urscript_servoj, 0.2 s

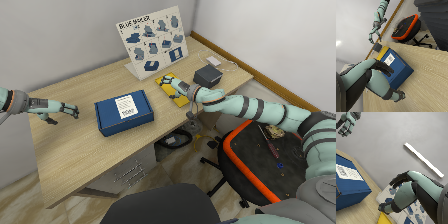R joints 43 61 -51 119 8 -28 73, 530 -105 160, 50 40 -77, 60 48 64, 53, tips 13 7 104, 18 72 105, 3 72 105. L joints 30 55 -4 110 119 -104 -12, 457 270 162, 10 2 -99, -22 98 0, 53, tips 13 -7 105, 18 -72 106, 3 -72 105. Torso joints 222. Base. Head -12 47. Camera 148 -16 573, 55 -14 -82, -20 -98 3
servoj([0.7533, 1.0612, -0.8829, 2.0683, 0.1427, -0.4884, 1.2689]) # right
rq_move(88) # right
set_thumb([0.013, 0.007, 0.104]) # right
set_index([0.018, 0.072, 0.105]) # right
set_middle([0.003, 0.072, 0.105]) # right
servoj([0.5222, 0.9638, -0.0762, 1.9197, 2.0763, -1.8140, -0.2078]) # left
rq_move(88) # left
set_thumb([0.013, -0.007, 0.105]) # left
set_index([0.018, -0.072, 0.106]) # left
set_middle([0.003, -0.072, 0.105]) # left
set_torso([0.222])
set_base([0.000, 0.000, 0.0000])
set_head([-0.2088, 0.8193])

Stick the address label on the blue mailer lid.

halt
